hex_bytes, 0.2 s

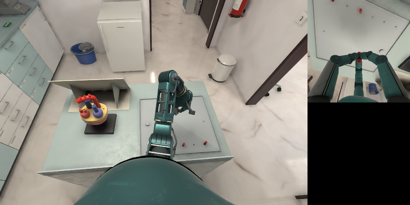R 130 658 418, 0 100 2, -99 0 12, 7, tips 0 -10 151, 10 6 151, -11 6 152. Base. Head -5 54. Camera 1721, 0 81 58, 100 0 0

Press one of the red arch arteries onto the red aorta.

6DFA537007EE7F16C5DB78008008008008008008078067F0800800800800800
